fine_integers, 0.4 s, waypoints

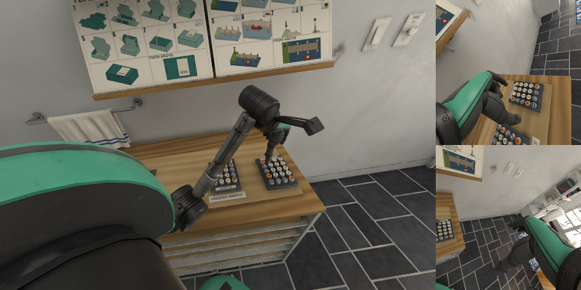R 482 -73 1281, 0 0 -100, 100 0 0, 96, tips 15 -12 123, 21 106 124, 4 106 125, -13 107 122, -28 104 102. L 482 184 953, 2 1 -100, -100 -1 -2, 53, tips 15 0 124, 15 -94 125, 6 -44 74, -10 -40 66, -22 -39 60. Base. Head 43 34. Camera 130 60 1282, 51 56 -65, 67 -73 -10
48191,-7261,128064,22215,22208,15,9600,1494,-1202,12307,2112,10564,12424,394,10632,12533,-1255,10667,12163,-2815,10435,10223,48234,18358,95306,-22164,22035,-105,5333,1532,-25,12448,1513,-9357,12507,613,-4359,7410,-981,-4047,6577,-2173,-3874,5984,0,0,0,7498,6008

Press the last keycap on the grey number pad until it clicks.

done
